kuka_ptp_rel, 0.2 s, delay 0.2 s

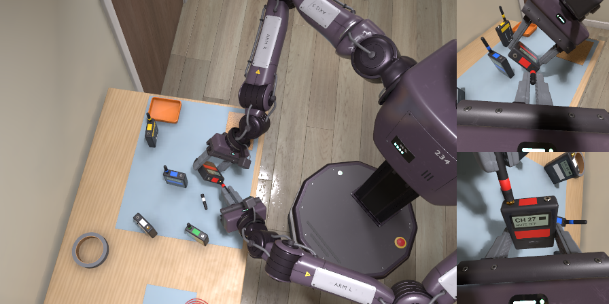R joints 56 88 -85 126 -21 -42 -141, 486 -343 107, 70 -9 -71, 61 -44 66, 65. L joints 63 6 -77 68 -43 14 31, 486 -243 142, -11 -87 -48, -95 24 -21, 8. Torso joints 721. Camera 686 40 1302, -22 -30 -93, -81 58 0

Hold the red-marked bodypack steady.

R: PTP_REL {A1 0.02, A2 0.01, A3 0.02, A4 0.01, A5 -0.06, A6 0.01, A7 0.04}
R: GRIP(54.6)
L: PTP_REL {A1 5.07, A2 0.47, A3 -8.53, A4 1.25, A5 7.90, A6 3.25, A7 -17.02}
L: GRIP(6.0)
